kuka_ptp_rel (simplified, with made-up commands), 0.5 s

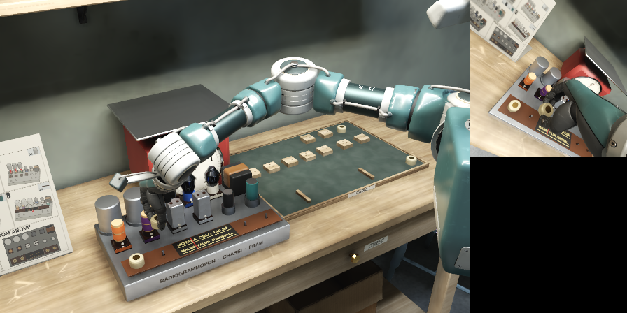R joints 95 13 -102 76 62 -93 109, 647 -12 161, 0 -1 -100, 71 -70 0, 24, tips 15 27 124, 24 65 125, 6 67 125, -10 43 56, -22 42 51. Torso joints 737. Base. Camera 234 736 779, 26 -83 -49, -96 -28 -3

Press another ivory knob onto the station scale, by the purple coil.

PTP_REL {A1 -3.41, A2 -1.25, A3 -1.93, A4 -1.74, A5 -2.22, A6 2.71, A7 1.85}
GRIP(9.2)
